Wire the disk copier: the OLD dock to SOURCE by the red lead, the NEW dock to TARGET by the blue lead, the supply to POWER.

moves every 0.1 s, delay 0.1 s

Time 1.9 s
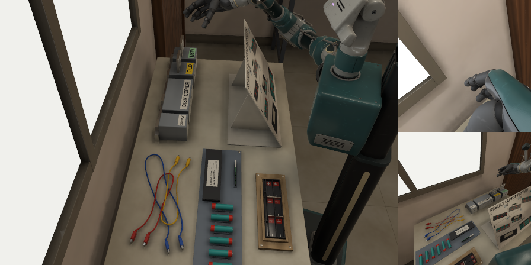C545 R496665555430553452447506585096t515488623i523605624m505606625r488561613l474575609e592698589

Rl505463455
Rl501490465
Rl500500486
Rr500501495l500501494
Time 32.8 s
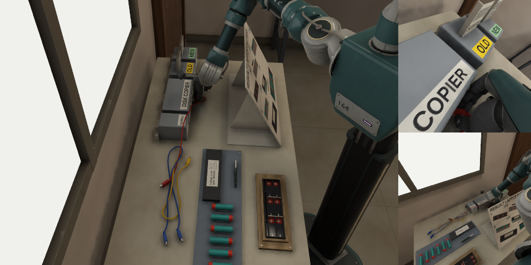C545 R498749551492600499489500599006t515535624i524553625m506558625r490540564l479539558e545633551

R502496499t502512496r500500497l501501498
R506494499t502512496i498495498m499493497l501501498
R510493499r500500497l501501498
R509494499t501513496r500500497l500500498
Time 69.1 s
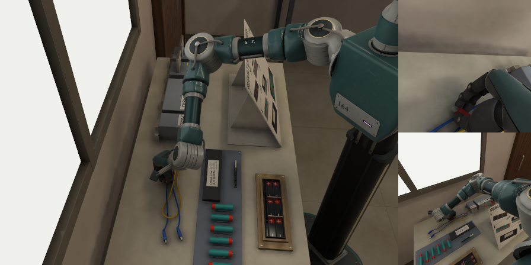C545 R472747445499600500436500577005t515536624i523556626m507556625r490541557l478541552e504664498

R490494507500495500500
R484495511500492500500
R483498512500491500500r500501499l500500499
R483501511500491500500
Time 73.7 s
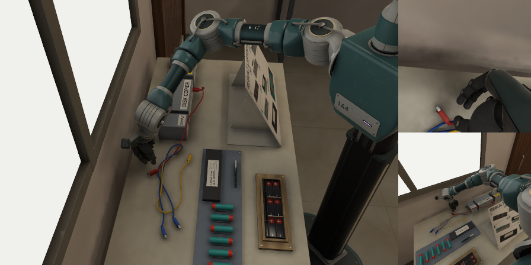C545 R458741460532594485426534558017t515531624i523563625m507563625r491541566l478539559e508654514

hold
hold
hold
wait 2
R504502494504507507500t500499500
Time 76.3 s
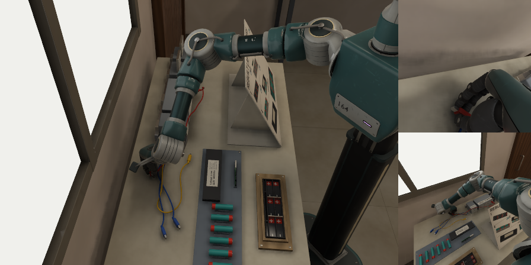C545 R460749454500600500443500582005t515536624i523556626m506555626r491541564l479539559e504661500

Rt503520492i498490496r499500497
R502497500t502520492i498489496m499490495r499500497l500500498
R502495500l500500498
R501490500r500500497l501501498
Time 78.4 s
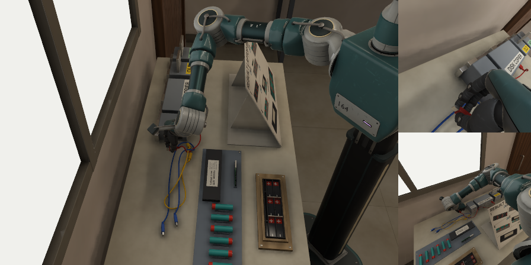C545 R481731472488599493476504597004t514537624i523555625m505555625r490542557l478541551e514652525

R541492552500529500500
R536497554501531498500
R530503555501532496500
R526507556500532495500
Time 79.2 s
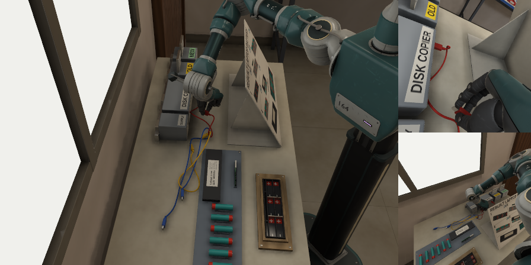C545 R505734517493600501559503581004t514537624i523555625m505555625r490543556l478541551e536638546

R516520545498526496500
R513521536498521497500
R509520523499514498500
R505517513500508499500
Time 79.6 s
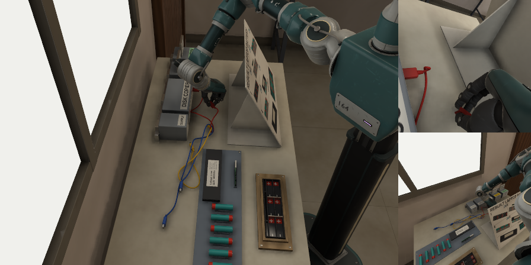C545 R511742534499600500583501556004t514537624i523555625m505555625r489543556l478541551e538636547

R502513504
R502510501
R501507499
R501505499t501515495i498491497m501492497
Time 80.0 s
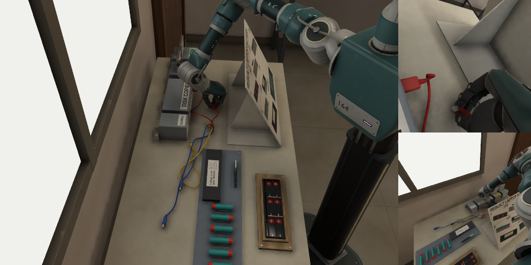C545 R512748537500600500585500552004t514537624i523555625m505555625r489543556l478541551e536638546

Rt500505499i499497499m500497499
Rt500499500i500501500m499500500
Rt500499500m499501500
Rt500499500i500502500m500502500
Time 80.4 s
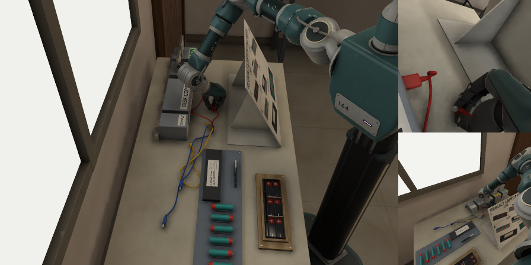C545 R512749536500600500585500552006t514535624i523556626m505555626r489543556l478541551e535638546

Rt500499500i500502500m500503500
R501500500t500496500i500506500m500506500r500499501l500499501
Rt501496500r500499502l500499504
Rm501503500r500498506l500499503
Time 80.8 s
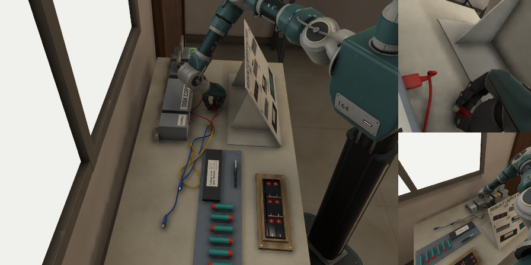C545 R512749537500600500585500552014t514532624i523561626m505560626r490542557l478541552e535638546

Ri500501500m501501500r500499504l501499506
R501498499t500501500r501497504
R502491499499500500500t500501500r501498503l501499504
R503485499498500502500r500499503e513492509
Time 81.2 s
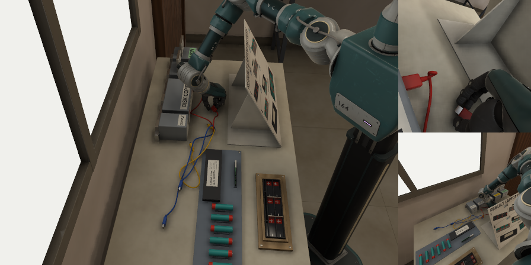C545 R512749536500600500585500552017t515530624i523563626m506562626r490539562l478539558e536638546

R509484499493500507500e524485513
R514488499489500511500r500501501e533480516
R518492499487499513500r500501501
R517495498487499514500r500501501
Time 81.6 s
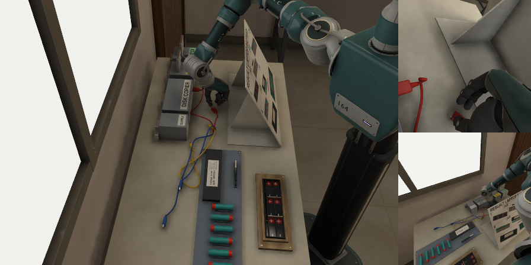C545 R515743536489599489584515552017t515531624i523563626m506562626r490539565l479539559e548630552

R513497499489499511500r500501501
R509497499492500507500
R505499499495500504500
R502499499
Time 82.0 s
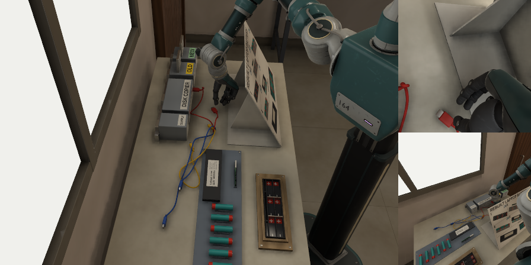C545 R519742535476594475581534549017t515531624i523563626m506562626r490540566l479539559e557625555

hold
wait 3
R500500499
hold
hold
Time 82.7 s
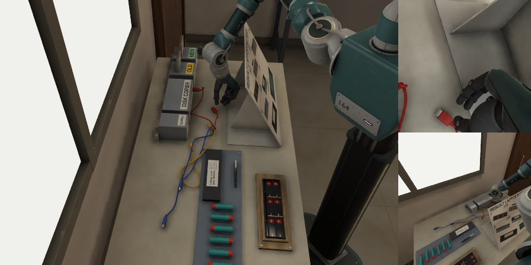C545 R519742535475593474580535549017t515531624i523563626m506562626r490540566l479539559e557625555

hold
R500495499t500498500i500501500m500502500
R500491499
R501492499
hold
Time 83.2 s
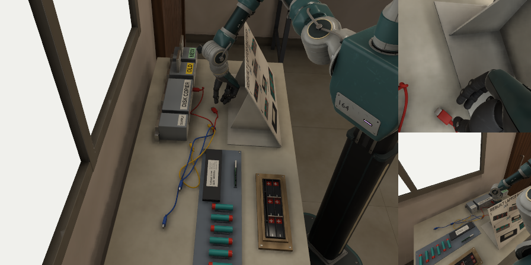C545 R519739535475593474580535549020t515529624i523564626m506564626r490540566l479539559e559624555

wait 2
Rt500499500i500503500m500500499
Rt500490502i499513502m500493494
Rt500476502i497527502m499481477
Rt501466500i494533499m500480461
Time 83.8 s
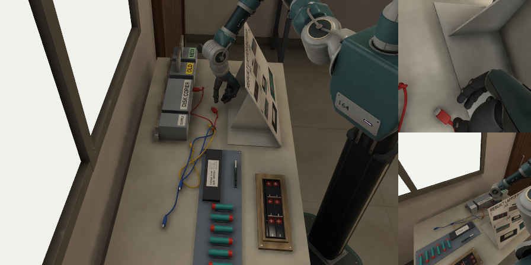C545 R519739535475593474580535549024t515527625i523569626m506562623r490540566l479539559e559624555

Rt500469497i493527496m500489460
Rm501497477
Rt500492498
Rm500501496
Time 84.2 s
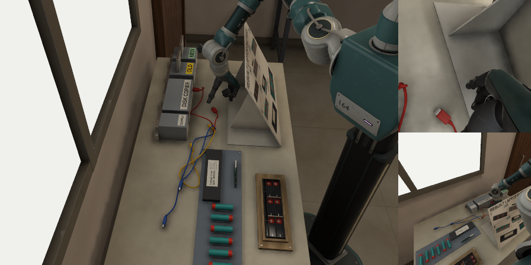C545 R519739535475593474580535549069t515489623i516604624m506543578r490540566l479539559e559624555

hold
hold
R499502495503501497500t500510501i499495501
R498505491506503494500t500515501i499489501
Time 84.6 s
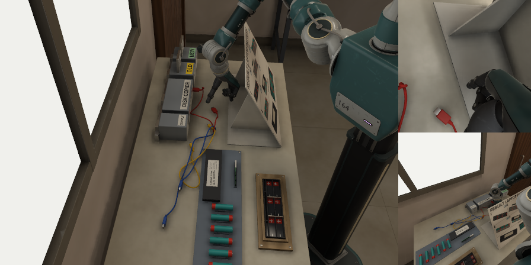C545 R519739535475593474580535549071t515488623i515604624m506544575r490540566l479539559e559624555

R496509486509505490500t500515499i500488501
R495512483511506488500t500511493i500492499
R493513482511506487500t500512485i500492490
R494512483511506488500t501510485i501490485
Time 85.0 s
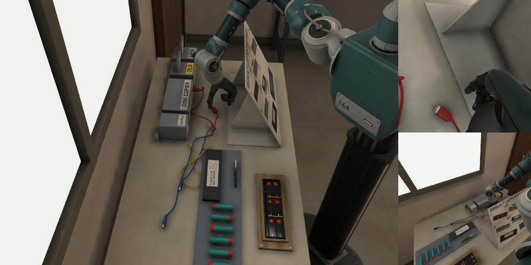C545 R518744530488599488587516546044t515508620i515589625m506544575r490540566l479539559e544633550

R496509486509505491500t501509489i501490484
R499506490506503494500t501511496i501490491
Rt501510498i501490496
R501500499501500499500t501511499i501490499
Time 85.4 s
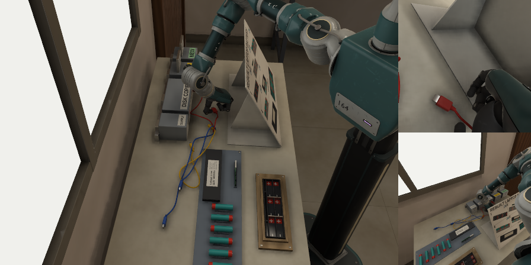C545 R517747525500600499591501541023t516521607i516575608m506544575r490540566l479539559e535639546

Rt500502500i500499500
Rt500499499i501497499m501500498r500500499l500500499
Rt500495500i501495500m501500500r499500500l500500501
Rt500501500i500495500r500500501l500500501
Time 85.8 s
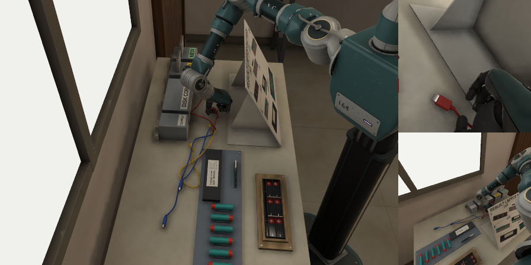C545 R517747525500600500591500542016t517526606i517570608m506544574r490540566l479539559e535639546

Rt500503500m500500501r500500501
Ri500499500
R501500500l500500499
R501502501t501503499i501495498m500500498r500500498l500500498
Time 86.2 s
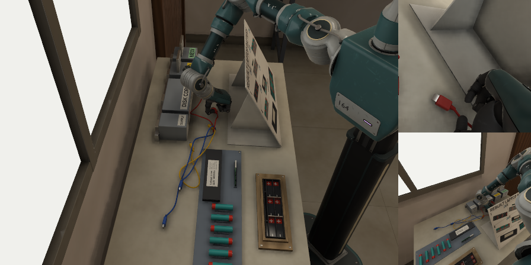C545 R517747525500600500591500542011t517528606i518565608m507544574r490540566l478539560e535639546

R500503503500499500500t501501500i500499500m499500500r500500499l501500500
R500504504500498500500t500501500i500498500l501500500
R500504504t500500501i500502501m500500501r500500501
R501504503500499500500
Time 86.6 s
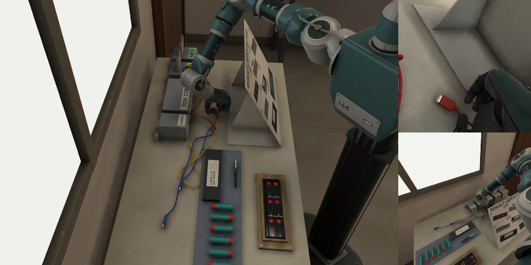C545 R516749527500600500590500543009t518530606i518562607m506544574r490540565l479539559e534639545

R500503503500499500500
R500504502
R500504501500499501500
R501504501
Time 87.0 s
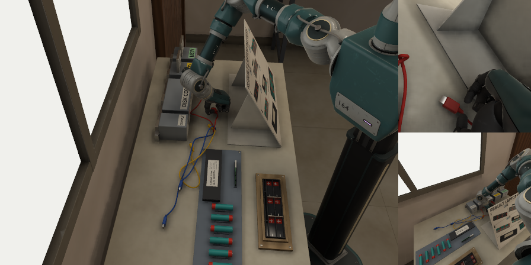C545 R516750528500600500590500544009t518530607i518564608m506544574r490540566l479539559e534640545

R501504501
R501504500
R501504499
R501504499
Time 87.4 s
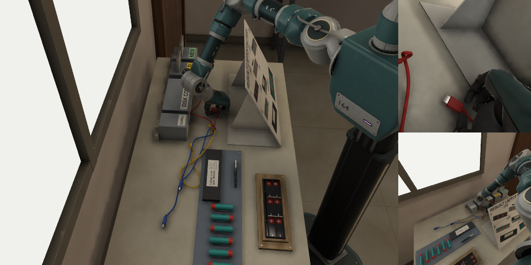C545 R516753528500600500589501545009t518530607i518564608m506544574r490540566l479539559e533641544

R501504500
R501504500
R501504500
R501499500i499500501
